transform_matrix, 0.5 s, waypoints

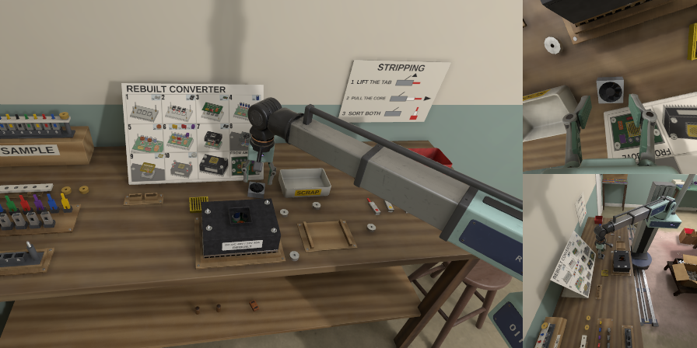R 565 -629 58, 0 0 -100, 97 -23 0, 61. Base. Camera 742 155 753, -18 -74 -64, -98 15 9
matrix: 0.225 0.974 -0.003 0.565 0.974 -0.225 -0.003 -0.629 -0.003 -0.003 -1.000 0.058; gripper: 0.061
base: 0.000 0.000 0.000

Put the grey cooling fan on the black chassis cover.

matrix: 0.225 0.974 -0.003 0.567 0.974 -0.225 -0.002 -0.628 -0.003 -0.003 -1.000 0.024
